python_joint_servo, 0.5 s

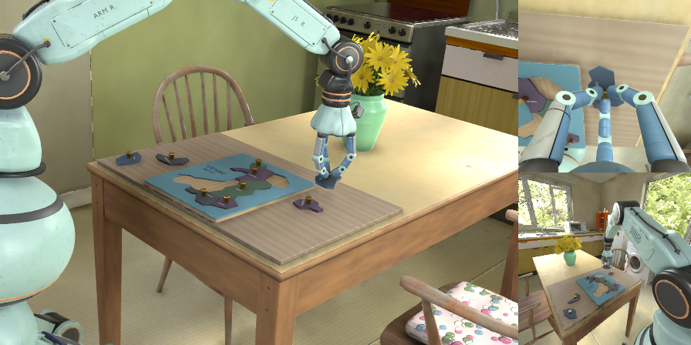R joints 35 46 70 8 55 87, 486 -360 79, 1 0 -100, -59 -81 0, 8, tips 0 -11 146, 11 6 146, -11 7 146. Torso joints 188. Base. Camera -706 -1003 598, 76 53 -37, 59 -81 6
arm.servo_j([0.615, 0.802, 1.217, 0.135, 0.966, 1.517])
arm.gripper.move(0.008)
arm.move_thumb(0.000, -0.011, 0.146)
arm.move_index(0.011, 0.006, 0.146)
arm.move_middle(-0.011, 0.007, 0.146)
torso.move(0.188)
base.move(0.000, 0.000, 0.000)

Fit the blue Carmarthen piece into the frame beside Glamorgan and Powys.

arm.servo_j([0.535, 0.540, 1.736, 0.147, 0.710, 0.931])
arm.gripper.move(0.000)
arm.move_thumb(0.000, -0.001, 0.140)
arm.move_index(-0.003, -0.001, 0.138)
arm.move_middle(0.004, -0.002, 0.137)
